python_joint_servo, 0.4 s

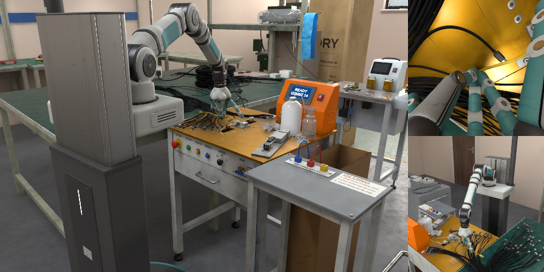R joints -16 63 65 -2 49 -155, 728 189 801, 7 -1 -100, -99 13 -7, 0, tips 0 -7 149, 106 -34 135, 6 5 150, -6 4 150, -105 -34 136. Torso joints 674. Base. Camera -571 -832 1277, 71 62 -33, 66 -75 -1
arm.servo_j([-0.285, 1.093, 1.132, -0.038, 0.853, -2.707])
arm.gripper.move(0.000)
arm.move_thumb(0.000, -0.007, 0.149)
arm.move_index(0.106, -0.034, 0.135)
arm.move_middle(0.006, 0.005, 0.150)
arm.move_ring(-0.006, 0.004, 0.150)
arm.move_little(-0.105, -0.034, 0.136)
torso.move(0.674)
base.move(0.000, 0.000, 0.000)

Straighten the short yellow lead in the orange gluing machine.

arm.servo_j([-0.290, 1.100, 1.120, -0.038, 0.859, -2.701])
arm.move_thumb(0.000, 0.002, 0.144)
arm.move_index(0.101, -0.033, 0.139)
arm.move_middle(-0.001, -0.002, 0.146)
arm.move_ring(0.002, -0.003, 0.146)
arm.move_little(-0.099, -0.032, 0.140)
